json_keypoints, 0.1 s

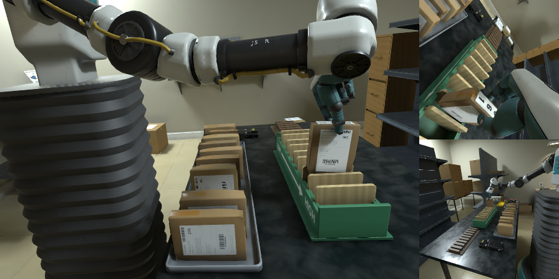R 613 -289 938, 27 0 -96, 7 100 2, 13, tips 16 27 124, 15 67 125, 7 44 64, -10 42 57, -22 41 52. Base. Camera 369 -796 1093, -1 95 -31, 100 -2 -9
{"arm": {"points": [580.9, -289.8, 1053.3, 611.8, -305.9, 937.3, 614.3, -272.9, 938.1], "thumb": [15.7, 27.4, 124.1], "index": [15.5, 66.7, 125.3], "middle": [6.6, 44.3, 64.4], "ring": [-10.3, 42.2, 56.9], "little": [-21.6, 41.2, 51.8]}, "base": [0.0, 0.0, 0.000]}

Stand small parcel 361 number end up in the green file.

{"arm": {"points": [585.5, -290.5, 1039.9, 616.9, -300.1, 924.0, 618.4, -280.2, 924.5], "thumb": [15.8, 35.0, 122.5], "index": [16.4, 59.1, 123.5], "middle": [6.6, 43.8, 64.6], "ring": [-10.4, 42.4, 56.6], "little": [-21.2, 41.2, 51.8]}}
